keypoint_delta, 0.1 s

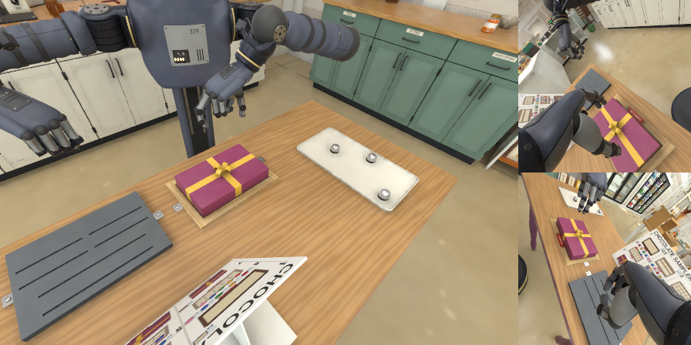R -372 336 364, 0 100 0, 98 0 -19, 0, tips 17 35 107, 18 58 108, 7 43 74, -10 40 66, -21 39 60. L -73 341 517, 0 100 1, 90 0 44, 83, tips 15 3 124, 24 -96 125, 7 -96 125, -10 -40 66, -21 -39 59. Base. Camera 515, 3 72 69, 100 -4 0

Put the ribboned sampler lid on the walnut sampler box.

done
